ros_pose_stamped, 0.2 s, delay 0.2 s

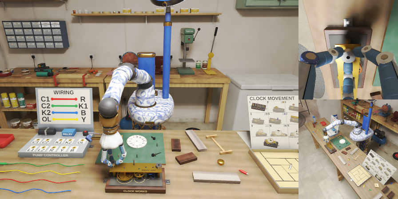R 681 -104 108, 1 -1 -100, -87 50 -1, 20, tips 0 -18 146, 15 9 146, -16 9 146. Base. Camera 1315 72 651, -93 -3 -38, -3 100 0
pose: {position: {x: 0.6814, y: -0.1040, z: 0.1082}, orientation: {x: -0.501, y: 0.865, z: -0.004, w: 0.001}}
gripper: {position: 0.0197}
thumb: {thumb_x: 0.0000, thumb_y: -0.0177, thumb_z: 0.1461}
index: {index_x: 0.0152, index_y: 0.0091, index_z: 0.1458}
middle: {middle_x: -0.0160, middle_y: 0.0088, middle_z: 0.1459}
base: {forward: 0.0000, left: 0.0000, turn_left: 0.000}

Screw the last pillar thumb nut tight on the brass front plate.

pose: {position: {x: 0.6819, y: -0.1041, z: 0.1017}, orientation: {x: -0.501, y: 0.865, z: -0.004, w: 0.001}}
gripper: {position: 0.0048}
thumb: {thumb_x: 0.0000, thumb_y: -0.0087, thumb_z: 0.1426}
index: {index_x: 0.0055, index_y: 0.0026, index_z: 0.1408}
middle: {middle_x: -0.0057, middle_y: 0.0035, middle_z: 0.1408}
base: {forward: 0.0001, left: -0.0001, turn_left: 0.000}
